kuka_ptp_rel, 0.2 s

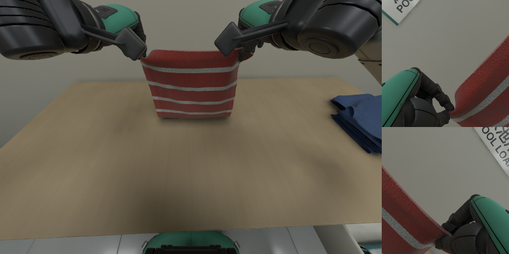R joints 85 48 -47 134 31 -92 48, 534 -124 1080, 58 -10 -81, 81 21 55, 0, tips 14 39 126, 19 53 126, 4 52 127, -12 47 122, -27 49 109. L joints 127 63 -92 135 44 -66 64, 541 127 1074, 59 1 -81, -78 27 -56, 0, tips 8 -44 122, 19 -51 124, 7 -45 63, -10 -43 56, -22 -42 51. Torso joints 159. Base. Head 0 35. Camera 190 0 1196, 66 0 -75, 0 -100 0

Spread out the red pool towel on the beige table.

R: PTP_REL {A1 0.08, A2 -0.44, A3 -0.23, A4 -1.40, A5 -0.33, A6 0.86, A7 -0.58}
L: PTP_REL {A1 -0.39, A2 -0.69, A3 -0.01, A4 -1.47, A5 -0.17, A6 0.66, A7 -0.47}
SET_base({forward -6.3, left 0.0, turn_left 0.00})
